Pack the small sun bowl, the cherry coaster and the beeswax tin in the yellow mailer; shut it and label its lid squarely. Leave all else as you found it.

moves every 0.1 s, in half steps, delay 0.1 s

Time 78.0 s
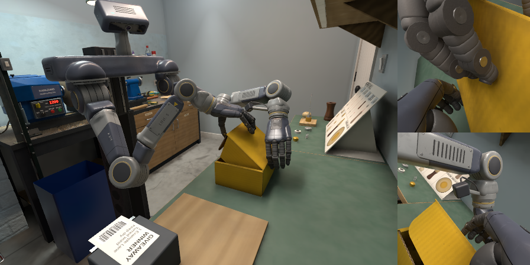C519 R532556415530595509595469501070t515504624i521589626m504589626r488589622l473589609e444571384 L560576400513599495544498590055t514488624i520419625m504418625r487418622l472415609e525545485

R501518499500500500500 Lt501501500
R496520502497500497500t498502500
R494520503497500494500
R493522504496500493500
R490522504494500492500
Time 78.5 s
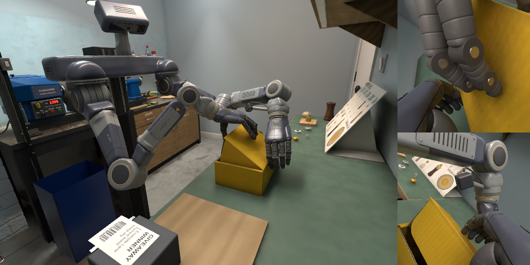C519 R533561414530595510595469501071t516503624i521589625m504589626r488589622l473589609e441574385 L560576400513599495544498590055t514488624i521418625m504418625r487418622l472415609e525545485

R487520507496500493500 Lt502501500i501499501
R486516509i500499500 Li502499501
R487512507502500510500
R490510507505502524500t497503500
R495512509506502531500t498503500i500496501
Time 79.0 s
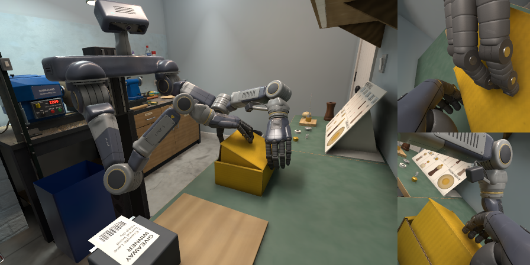C519 R530565416532594508595467501073t515504624i521592625m504591626r488589622l473589609e437578388 L560576400513599495544498590056t515489624i522418626m504418625r487418622l472415609e525545485

R495514509505502532500t501500500i500496501m500498500 Li500500499
R496512507502502530500i500496500m500498500 Li500501499
R496512504501502525500i500498500m500497500
R496514504499500518500t501499500i500501500
R496516504496500513500i500502500m500495500 Lt499500500
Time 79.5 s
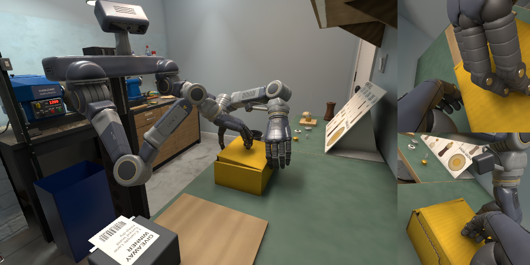C519 R529568417509599510600491498069t514505624i521587626m504592625r488589622l473589609e447571386 L560576400513599495545499589055t516489624i522419625m504418625r487418622l472415609e525545485

R496516504 L497498500
R497512503
R496510502 Li499500500
Rm501496501
hold
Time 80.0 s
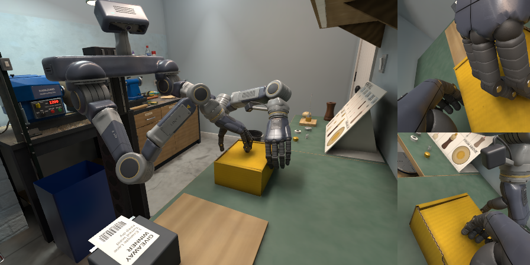C519 R528571418503600508600497498070t515505624i521589626m504590625r488589622l473589609e448570386 L560576400513599495545498589055t515489624i521419625m504418625r487418622l472415609e525545485

R497510500502500504500 Li500499500
hold
hold
R494490500t500504500i500497500m500494501r500497500l500497500e508488491 L503480500
R487470496500502503500t500512500i500489500m500487501r500489500l500489500 L506458500
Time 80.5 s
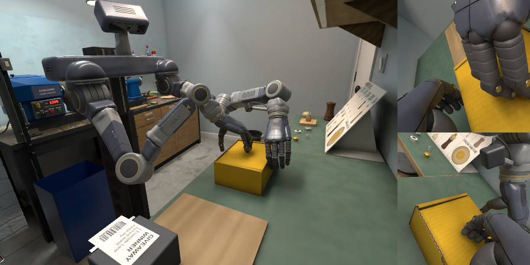C519 R528571417502600508600498498069t515505624i521589626m504589625r488589622l473589609e448570386 L560576400513599495545498589056t515489624i521418625m504418625r487418622l472415609e525545485

R468458472498506496500t500512500i500489500m500488500r500489500 L507438518504502501500
R444462449496510490500t500511500i500489500m500488500r500488500 L505430544509502503500
R426476435494512486500t500510500i500493500m500494500r500495500l499494499 L497448572511502505500
R419488431493514485500t500502500i500494500m500495500r500494500l499496500 L489472595514504508500
R419494428493514485500t500503500i500495500r500495500l500495500 L490482604516504510500e517504552
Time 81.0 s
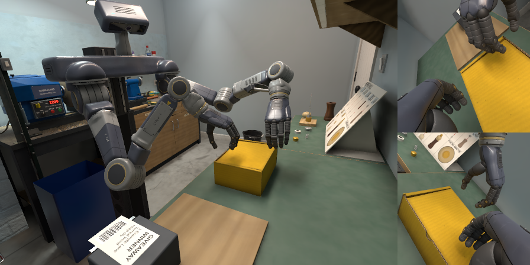C519 R518563407509599505599491491039t515520624i521575626m504572626r488575622l473577609e441572382 L561562409511599500546495589056t515489624i521418625m504418625r487418622l472415609e529539487

R420498427493514485500i500497500l500498500 L490484604517504508500e514502552
R420498427493514485500t501511498i500494499m500497499 L488486602517504508500e511502549
R419496428493514485500t500502500i500498500m500499500 L488486596516504510500e511496552
R419496428491514486500i500501500m499500500 L492488578514504508500e510486548
R422498428491514486500 L493492554510502504500e509482537
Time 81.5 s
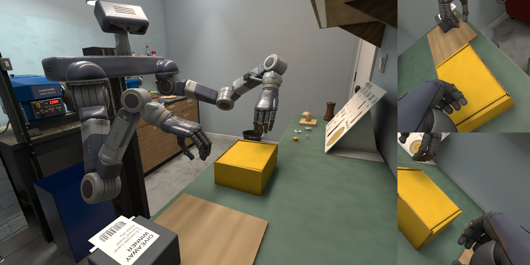C519 R494561385526596495594473478027t515526624i521568625m504569625r488570622l472573609e418584386 L558557439503599516551485585056t515489624i521418625m504418625r487418622l472415609e532540503

R422498428493514485500m500501500 L496496527506500503500
R420498427493516485500 L497498509
R420498427493516485500
R421496430493514485500
R421496430493514485500
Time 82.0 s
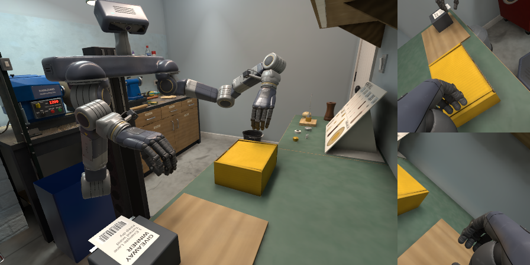C519 R472561364539590484584457467031t515524624i521570625m504570625r488570622l472573609e404592403 L558556445502598519551483584056t515489624i521418625m504418625r487418622l472415609e533538508

R422498428493514485500
R422498428493514485500
R422500428494514486500
R428504431494514486500
R439512436493514487500
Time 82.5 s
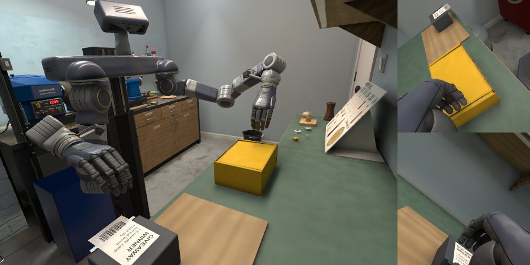C519 R451560343549582472572443460031t515524624i521570625m504570625r488570622l472573609e402594411 L558556445502598520551482584056t515489624i521418625m504418625r487418622l472415609e533538508

R468526455496508493500 L499500501
R495534476498504496500
R505522491
R503506500
hold
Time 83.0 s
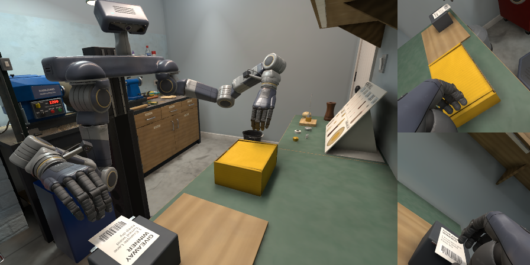C519 R446566334552579467566438458031t515524624i521570625m504570625r488570622l472573609e403594415 L558557445502598520551482584056t515489624i521418625m504418625r487418622l472415609e533538508

hold
hold
hold
R500498503
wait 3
R504508498
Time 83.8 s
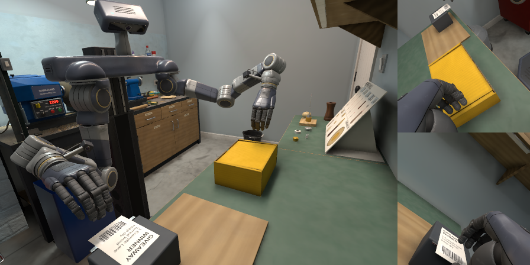C519 R446566334552579467566438458031t515524624i521570625m504570625r488570622l472573609e403594415 L558557445502598520551482584056t515489624i521418625m504418625r487418622l472415609e533538508

R511520494
R515524493
R517522491
R515516493
R513506493
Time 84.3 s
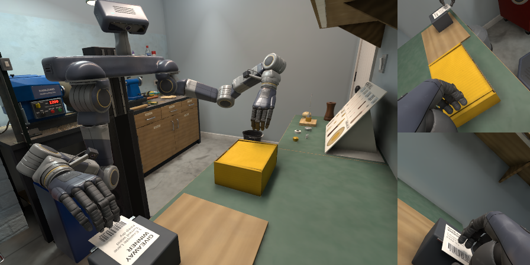C519 R450571332552579467566438458031t515524624i521570625m504570625r488570622l472573609e403594417 L558557445502598520551482584056t515489624i521418625m504418625r487418622l472415609e533538508

R507500496
hold
R499500501
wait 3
Rt500505500i500495500m500495500r500494500l500495500
hold
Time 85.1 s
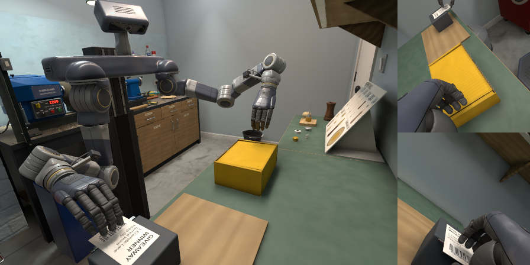C519 R452572331552579467566438458031t515524624i521570625m504570625r488570622l472572609e403594417 L558557445502598520551482584056t515489624i521418625m504418625r487418622l472415609e533538508

Rt500505500i500494500m500495500r500494499l500495500
Rt500505500i500494500m500495500r500494499l500495500
Rt500504500i500494500m500495500r500494500l500495500
Rt500504500i500494500m500495500l500495500
Rt500505500i500494500m500495500r500495500l500495500
